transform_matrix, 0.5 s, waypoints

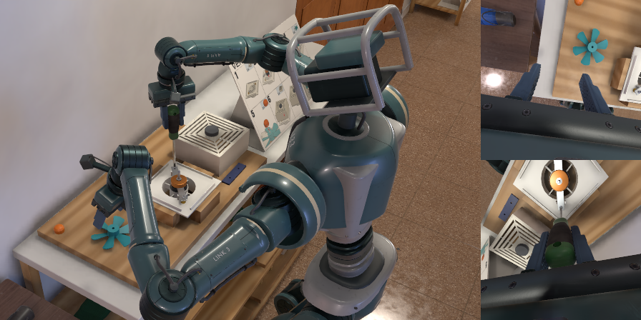R 489 36 245, -1 -2 -100, 50 86 -2, 31. L 390 375 226, 37 2 -93, 6 -100 0, 60. Base. Camera -382 1054 1220, 42 -65 -63, -81 -58 6
right matrix: -0.864 0.504 -0.010 0.489 0.504 0.864 -0.022 0.036 -0.002 -0.024 -1.000 0.245; gripper: 0.031
left matrix: 0.926 0.064 0.372 0.390 0.060 -0.998 0.020 0.375 0.372 0.004 -0.928 0.226; gripper: 0.060
base: 0.000 0.000 0.000

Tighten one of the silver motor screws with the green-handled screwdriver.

right matrix: 0.082 0.997 -0.008 0.489 0.997 -0.082 -0.012 0.036 -0.012 -0.007 -1.000 0.242; gripper: 0.025
left matrix: 0.926 0.063 0.371 0.390 0.060 -0.998 0.020 0.374 0.372 0.004 -0.928 0.225
